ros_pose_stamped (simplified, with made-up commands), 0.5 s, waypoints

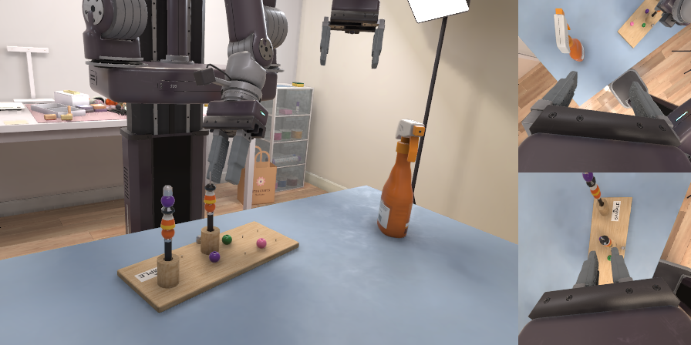R 443 -128 133, 34 -39 -86, -88 -46 -13, 25. L 372 199 324, 28 -29 -92, -72 -69 0, 94. Base. Camera 971 -428 330, -78 55 -30, 56 83 6
right_pose: {position: {x: 0.4427, y: -0.1282, z: 0.1335}, orientation: {x: 0.815, y: -0.513, z: 0.256, w: 0.079}}
right_gripper: {position: 0.0254}
left_pose: {position: {x: 0.3723, y: 0.1988, z: 0.3239}, orientation: {x: 0.901, y: -0.383, z: 0.190, w: 0.078}}
left_gripper: {position: 0.0940}
base: {forward: 0.0000, left: 0.0000, turn_left: 0.000}

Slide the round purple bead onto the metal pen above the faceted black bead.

right_pose: {position: {x: 0.4554, y: -0.1140, z: 0.1199}, orientation: {x: 0.654, y: -0.729, z: 0.188, w: 0.074}}
left_pose: {position: {x: 0.3722, y: 0.1988, z: 0.3239}, orientation: {x: 0.901, y: -0.383, z: 0.190, w: 0.078}}
